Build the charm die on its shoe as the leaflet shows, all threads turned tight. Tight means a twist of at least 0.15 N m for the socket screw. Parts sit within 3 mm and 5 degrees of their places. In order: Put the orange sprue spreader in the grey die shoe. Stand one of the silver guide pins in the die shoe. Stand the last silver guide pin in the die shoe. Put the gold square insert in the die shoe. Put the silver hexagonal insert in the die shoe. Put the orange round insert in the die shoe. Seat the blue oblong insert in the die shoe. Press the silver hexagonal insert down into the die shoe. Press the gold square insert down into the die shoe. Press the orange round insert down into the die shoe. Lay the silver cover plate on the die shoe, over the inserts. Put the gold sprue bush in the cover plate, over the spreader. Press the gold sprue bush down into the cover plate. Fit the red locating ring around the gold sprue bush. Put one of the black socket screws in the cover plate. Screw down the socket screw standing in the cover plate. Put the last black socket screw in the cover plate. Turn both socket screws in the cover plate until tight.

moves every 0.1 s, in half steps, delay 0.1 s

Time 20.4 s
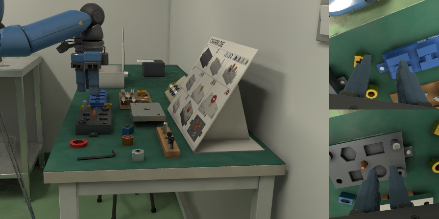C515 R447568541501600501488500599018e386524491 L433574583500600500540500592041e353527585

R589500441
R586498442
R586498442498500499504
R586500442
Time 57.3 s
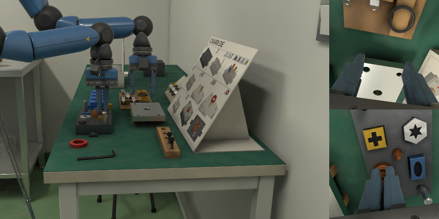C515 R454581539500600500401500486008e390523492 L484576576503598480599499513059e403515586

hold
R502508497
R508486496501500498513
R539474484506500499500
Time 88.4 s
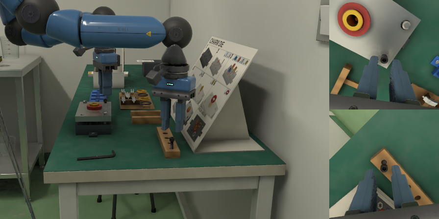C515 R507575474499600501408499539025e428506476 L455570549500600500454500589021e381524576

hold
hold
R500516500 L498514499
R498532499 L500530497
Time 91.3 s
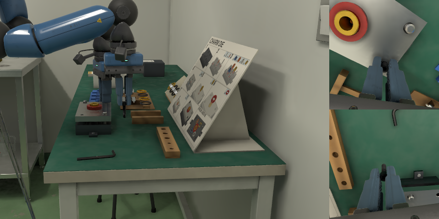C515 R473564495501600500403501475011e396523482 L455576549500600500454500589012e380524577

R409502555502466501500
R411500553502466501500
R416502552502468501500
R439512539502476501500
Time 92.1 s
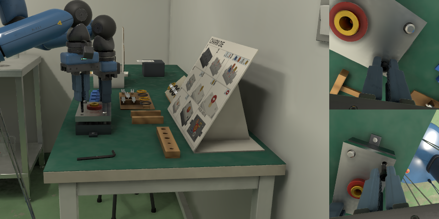C515 R443566513501600500421501439011e373527479 L455576549500600500454500589012e380524577

hold
hold
R500504500
R500508500
R498510499
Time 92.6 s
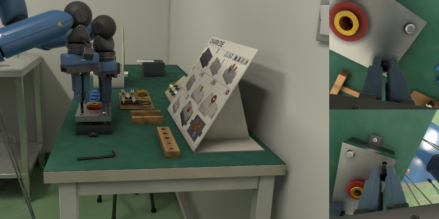C515 R443567513501600500420501439011e373527479 L455576549500600500454500589012e380524577

R498512499 L500500500
R500520500 L500502500
R502530501 L500502500500508500500
R500532500 L500504500500546500500
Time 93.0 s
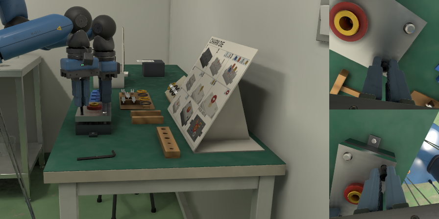C515 R443571513501600500420501439011e372527479 L455576549500600500454500589012e380524577

R500528500500508500500 L500504500500588500500
R500516500500546500500 L500504500500606500500
R500506500502586501500 L500504500502610501500
R500504500502604501500 L500504500502612501500
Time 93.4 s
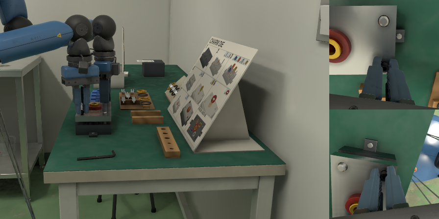C515 R443575513501600500408501460011e371527479 L455576549500600500517500599012e380524577

R500504500502608501500 L500504500502612501500
R500504500502610501500 L500504500500612500500
R500504500502608501500 L500504500502610501500
R500504500502608501500 L500504500502610501500
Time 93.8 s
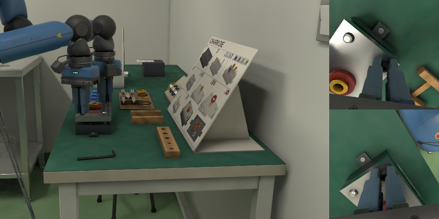C515 R443576513501600500408501539011e372527479 L455576549501600500585500553012e380524577

R500504500502610501500 L500504500502612501500
R500504500502610501500 L500504500500612500500
R500504500502608501500 L500504500500612500500
R500504500502610501500 L500504500502612501500
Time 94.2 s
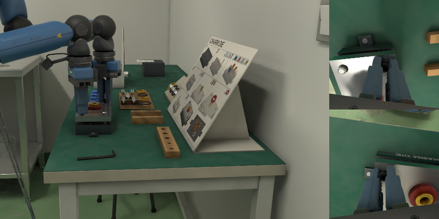C515 R443576513501600500466500594011e372527479 L455576549501600500596500473012e380524577

R500504500502610501500 L500504500502610501500
R500504500500610500500 L500504500502612501500
R500504500500608500500 L500504500500612500500
R500504500502608501500 L500504500500612500500
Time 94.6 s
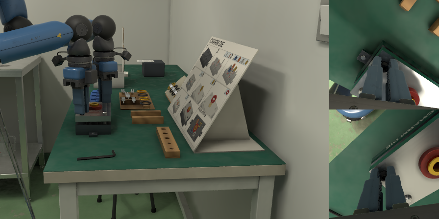C515 R443576513501600500546500589011e372527479 L455576549500600500544500410012e380524577

R500504500502602501500 L500504500502604501500
R500504500502564501500 L500504500502564501500
R500504500500524500500 L500504500500524500500
hold
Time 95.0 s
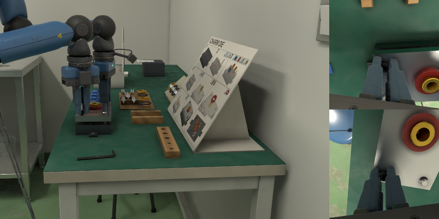C515 R443576513500600500587500550011e372527479 L455576549501600500488500401012e380524577

hold
R500504500500500500510 L500504500500500500510
R500504500500500500508 L500504500500500500507
hold
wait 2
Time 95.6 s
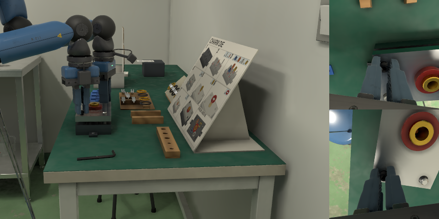C515 R443576513501600500588500548017e372527479 L455577549501600500485500401019e380524577

R500500500 L500500500
R500498500500492500500 L500498500500492500500
R500498500500454500500 L500498500500456500500
R500500500500414500500 L499500502500420500500
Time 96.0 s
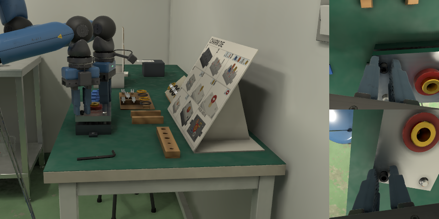C515 R443576513500600500587500550019e372527479 L455577549501600500488500401019e380524577

R500500500500398500500 L499500502500404500500
R500500500500394500500 L500500500500400500500
R500500500500392500500 L501500498498400499500
R500500500500394500500 L500500500498400499500
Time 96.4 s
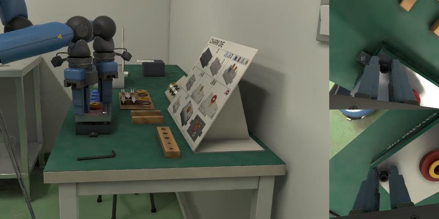C515 R444576513500600500522500597019e372527479 L455577549500600501560500420019e380524577

R500500500500394500500 L499498502500400500500
R500500500498392499500 L498498499500400500500
R500500500498392499500 L498500499498400499500
R500500500500394500500 L500500500498400499500
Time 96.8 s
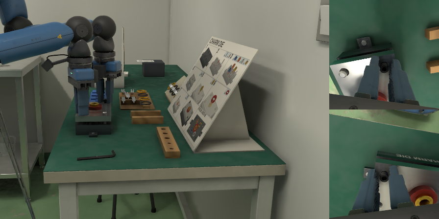C515 R444576513501600500445500583019e371527479 L455577549500600500599500484019e380524577

R500498500500394500500 L500500500500400500500
R500498500498394499500 L500500500500400500500
R500500500498394499500 L500500500500400500500
R500500500499394502500 L500500500498400499500
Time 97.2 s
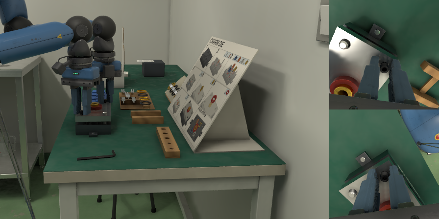C515 R444576513501600500402501517019e371527479 L455577549500600501582499557019e380524577

R500500500499392502500 L500498500498400499500
R500500500500392500500 L500498500500398500500
R497500500500394500500 L500500500500400500500
R498500499500394500500 L500500500498400499500
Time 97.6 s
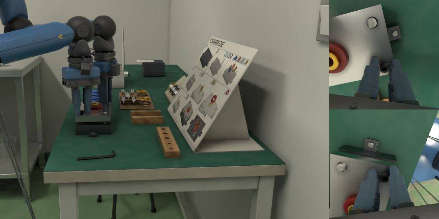C515 R444576513500600500420500440019e372527479 L455576549500600501520499598019e380524577

R500500500498394499500 L500500500498400499500
R500500500498394499500 L500500500500406500500
R500500500500392500500 L500500500500442500500
R500500500500400500500 L500498500500480500500
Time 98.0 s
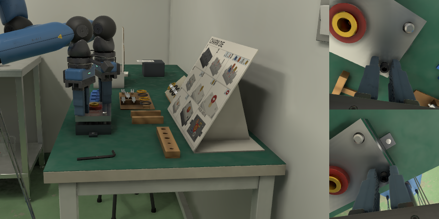C515 R443576513500600500488500401019e372527479 L455577549500600501452500588019e380524576

R500500500500438500500
R500500500500478500500
hold
R500498500500500500481 L500500500500500500481
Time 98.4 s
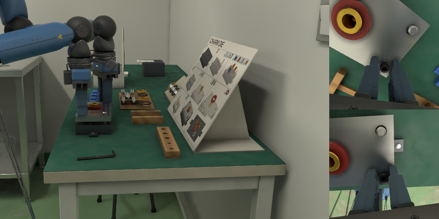C515 R444577513500600500526500404019e372527479 L455576549500600501449500586019e380524576

hold
hold
R500500500
hold
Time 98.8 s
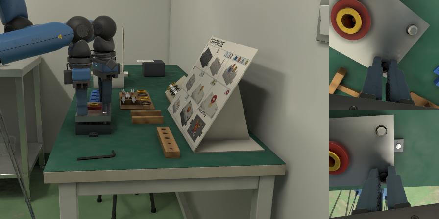C515 R444576513500600500526500403012e372527479 L455577549500600501449499586012e380524576

hold
R500500500500508500500 L500500500498508499500
R500500500500546500500 L500500500500544500500
R500500500500586500500 L500500500500580500500
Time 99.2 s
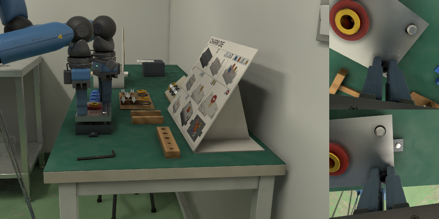C515 R444576513500600500524500403012e372527479 L455577549500600500451500587012e380524577

R500500500501604498500 L500500500500598500500
R500500500501606498500 L500500500502600501500
R500500500502606501500 L500500500502600501500
R500500500502606501500 L500500500500602500500
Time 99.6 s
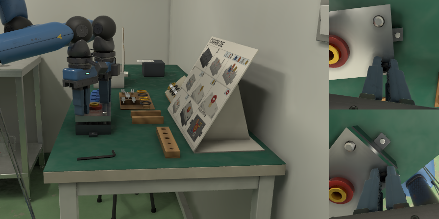C515 R444576513501600500445500416012e371527479 L455577549500600500525500597012e380524577

R500500500500608500500 L500500500500602500500
R500500500500606500500 L500500500502600501500
R500500500500606500500 L500500500502602501500
R500500500500608500500 L500500500500602500500
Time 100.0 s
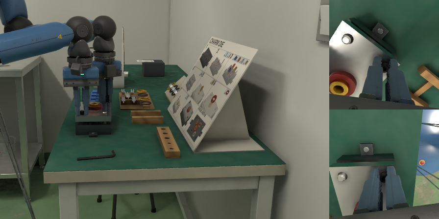C515 R443576513500600500402500482012e372527479 L455577549500600500586500551012e380524577

R502500501501608498500 L500500500500600500500
R502500501501606498500 L500500500500600500500
R502500501500606500500 L500500500500602500500
R502500501500608500500 L500500500502602501500
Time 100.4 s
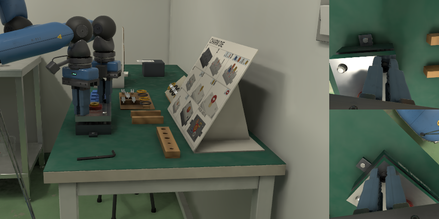C515 R443576513500600500419500559012e372527479 L455577549500600500597500477012e380524577

R502500501501608498500 L500500500502602501500
R502500501501606498500 L500500500500600500500
R502500501501606498500 L500500500500600500500
R502500501501608498500 L502500501500602500500
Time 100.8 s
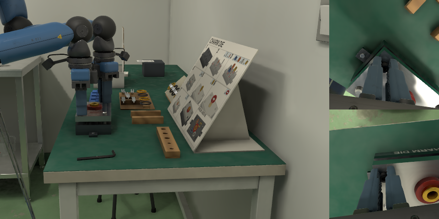C515 R443577513500600500488500599012e372527479 L455577549500600500554500416012e380524577

R502500501503606500500 L502500501500602500500
R503500500502606501500 L502500501502594501500
R501502498500608500500 L500500500500558500500
R501502498500600500500 L500500500500520500500
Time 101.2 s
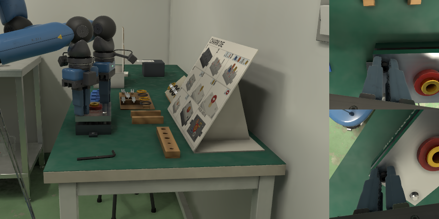C515 R443577513500600500564500577012e372527479 L455577549500600500486500401012e380524577

R501500498500562500500
hold
hold
R501500498500500500500
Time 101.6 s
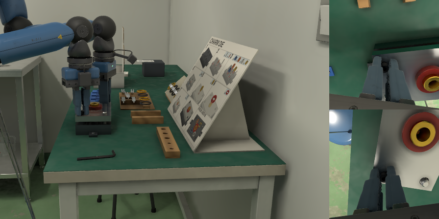C515 R443577513500600500588500548012e372527479 L455577549500600500483500401012e380524577

hold
R501500498498500499510 L500500500500500500510
R501500498498500499507 L500500500500500500507
hold
R501500498500498500500
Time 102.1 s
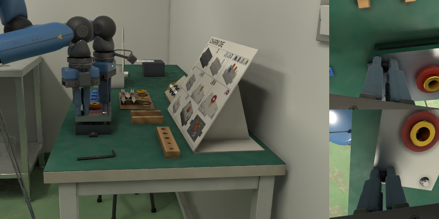C515 R443577513500600500588500547012e372527479 L455577549500600500483500401012e380524577

R500500500500490500500 L500500500500492500500
R499500502500454500500 L500500500500458500500
R499500502500416500500 L500500500500420500500
R500500500500400500500 L500498500501402498500
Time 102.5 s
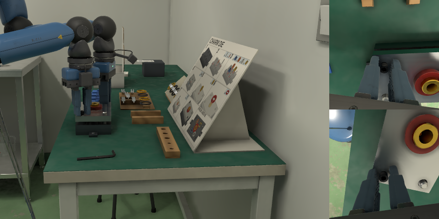C515 R444577513500600500580500560019e372527479 L455577549500600500497500400019e380524577

R500500500500396500500 L500498500501400498500
R498500499500396500500 L500500500498400499500
R498500499500396500500 L500500500498398499500
R500498500500394500500 L500498500500398500500
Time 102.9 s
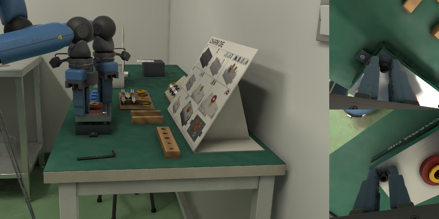C515 R444577513500600500515500599019e372527479 L455577549501600500566500425019e380524577

R500498500498394499500 L500498500500400500500
R500500500498396499500 L500500500500400500500
R500500500500396500500 L500500500498398499500
R500498500500396500500 L500498500498398499500
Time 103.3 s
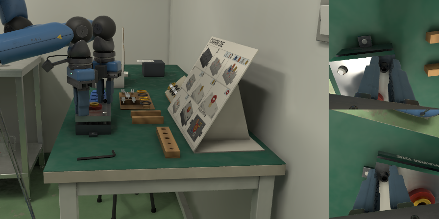C515 R443577513501600500439500579019e371527479 L455577549500600501600500492019e380524576

R500498500498394499500 L500500500500398500500
R500500500498394499500 L500500500500400500500
R500500500500394500500 L500500500498400499500
R500500500499396502500 L500498500498398499500
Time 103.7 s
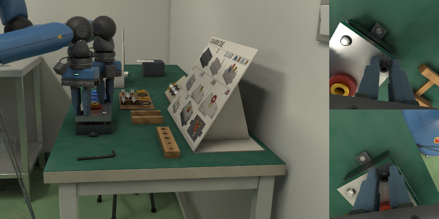C515 R444577513501600500401501512019e371527479 L455577549500600501577499563019e380524576

R500498500498396499500 L499498502500398500500
R500498500500394500500 L500500500500398500500
R500500500500394500500 L498500499498400499500
R500500500500396500500 L498498499498400499500
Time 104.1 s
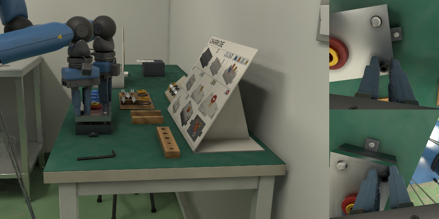C515 R444576513500600500422500437019e372527479 L455577549500600501511499599019e380524576

R497500500500396500500 L500498500500406500500
R500498500498396499500 L500500500500442500500
R500498500498402499500 L500500500500480500500
R500500500500440500500
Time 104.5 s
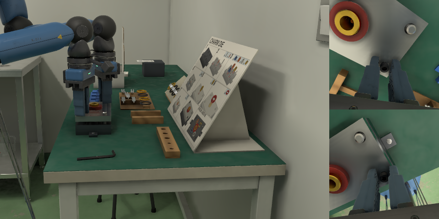C515 R444576513500600500491500400019e372527479 L455576549500600501450500587019e380524576

R500500500500478500500
hold
R500500500500500500481 L500500500500500500481
hold
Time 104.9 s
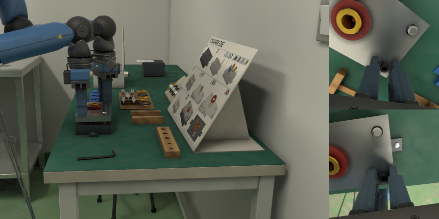C515 R444576513500600500518500402019e372527479 L455576549500600501449500586019e380524576

hold
hold
hold
hold
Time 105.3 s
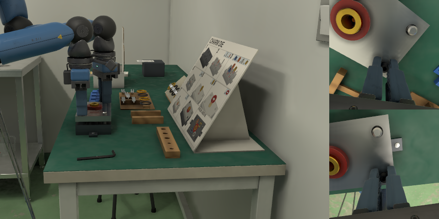C515 R444577513500600500518500402012e372527479 L455577549500600501449499586012e380524576

R500498500500508500500 L500500500498506499500
R500498500500544500500 L500500500500542500500
R500498500500584500500 L500500500500580500500
R500498500500602500500 L500500500500598500500
